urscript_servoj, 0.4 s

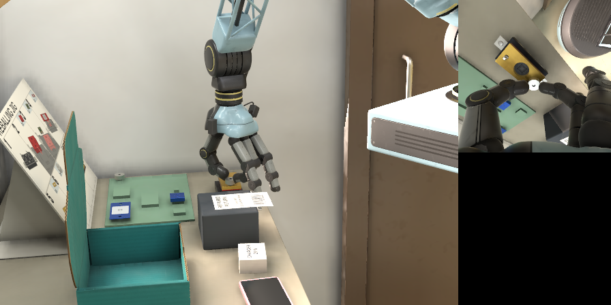R joints -72 47 -47 124 62 37 152, 502 293 53, 0 0 -100, -99 -14 0, 16, tips 0 -22 158, 30 99 174, 0 17 160, -30 98 174. Torso joints 585. Camera -705 1350 642, 72 -62 -31, -66 -75 -3
servoj([-1.2549, 0.8227, -0.8172, 2.1570, 1.0780, 0.6536, 2.6512])
rq_move(228)
set_thumb([0.000, -0.022, 0.158])
set_index([0.030, 0.099, 0.174])
set_middle([0.000, 0.017, 0.160])
set_ring([-0.030, 0.098, 0.174])
set_torso([0.585])

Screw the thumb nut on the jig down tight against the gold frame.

servoj([-1.2536, 0.8246, -0.8152, 2.1553, 1.0759, 0.6534, 2.6458])
rq_move(223)
set_thumb([0.000, -0.023, 0.158])
set_middle([0.000, 0.018, 0.160])
set_ring([-0.030, 0.099, 0.174])
